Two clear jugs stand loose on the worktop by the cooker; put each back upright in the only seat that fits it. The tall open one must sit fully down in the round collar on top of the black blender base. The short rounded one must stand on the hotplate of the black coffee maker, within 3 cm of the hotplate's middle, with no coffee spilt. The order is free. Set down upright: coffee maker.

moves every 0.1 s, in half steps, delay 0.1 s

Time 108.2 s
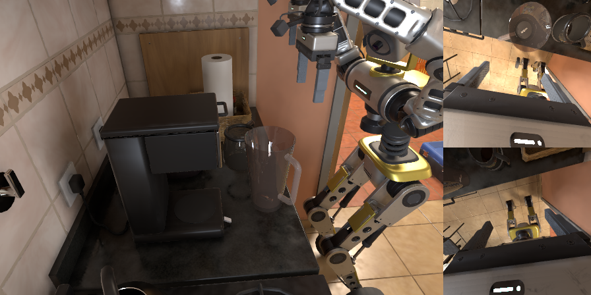C533 R558562486500600500493500600110e591533545 L548566406500600500493500600110e609543386

hold
R506506499
R514516501e491508518
R529532502e488510531
R540550504e486514540
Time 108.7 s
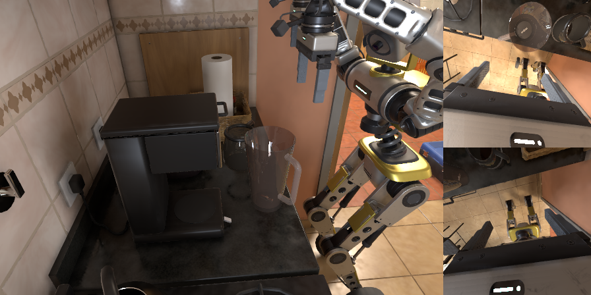C533 R560565486500600500493500600110e590533547 L548566406500600500493500600110e609543386

R549558503e492512539
R549556503e493512535
R542546502e490512525
R529534502e486512517
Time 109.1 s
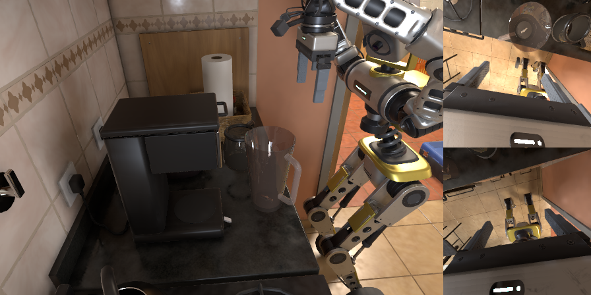C533 R570576487500600500493500600110e588536555 L548565407500600500493500600110e609543386

R517520501
hold
hold
hold
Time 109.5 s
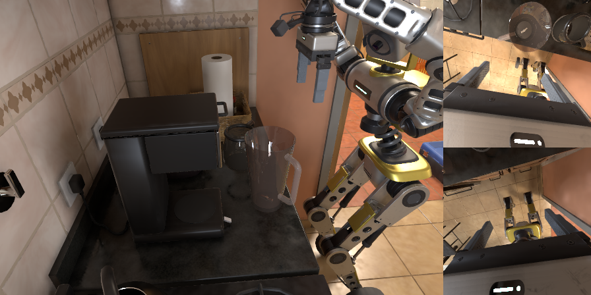C533 R573580487500600500493500600110e587537557 L548566407500600500493500600110e609543386

hold
L501500498
L503498492
L505496481500500503500
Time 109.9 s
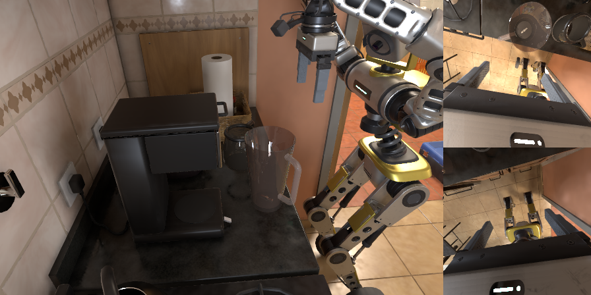C533 R573580487500600500493500600110e587537557 L548566406500600500493500600110e609543386

L509492469502500507500e526500487
L515492458503498510500e536500483
L520492447504500511500e543504478
L525492436504500511500e548510472
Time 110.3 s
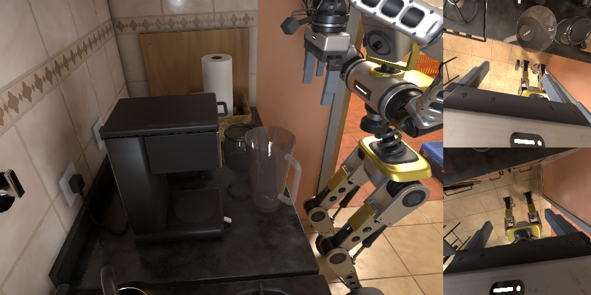C533 R573580487500600500493500600110e587537557 L550564399495600501493498600110e614543383

L529496428504500514500e555514467
L533502424506502515500e561520465
L536508419508504516500e563526463
L539516419509506517500e564536461
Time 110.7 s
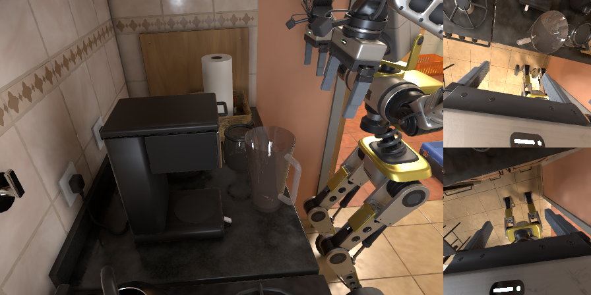C533 R573580487500600500493500600110e587537557 L557564384484599506494493600110e625546377

L538526420512510517500e561544462
L536536426512514517500e555552462
L529546434511516519500e550560463
L521556445512518520500e544568464
